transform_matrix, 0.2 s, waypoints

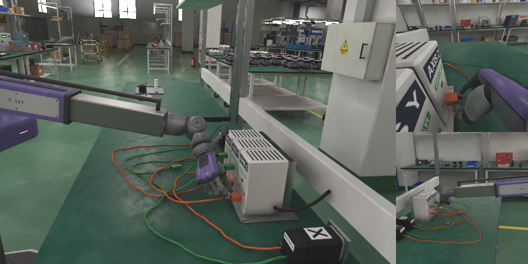R 908 71 52, 63 2 -78, -2 -100 -3, 11, tips 15 26 122, 15 69 123, 7 35 82, -9 31 78, -18 32 68. Base. Camera 996 -693 499, -23 92 -32, 97 25 4
matrix: 0.780 -0.018 0.625 0.908 -0.036 -0.999 0.015 0.071 0.624 -0.034 -0.780 0.052; gripper: 0.011; thumb: 0.015 0.026 0.122; index: 0.015 0.069 0.123; middle: 0.007 0.035 0.082; ring: -0.009 0.031 0.078; little: -0.018 0.032 0.068
base: 0.000 0.000 0.000

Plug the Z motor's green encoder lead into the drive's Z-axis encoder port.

matrix: 0.779 -0.019 0.626 0.897 -0.036 -0.999 0.016 0.069 0.626 -0.035 -0.779 0.088; gripper: 0.014; thumb: 0.015 0.024 0.122; index: 0.015 0.071 0.122; middle: 0.007 0.036 0.085; little: -0.018 0.032 0.071
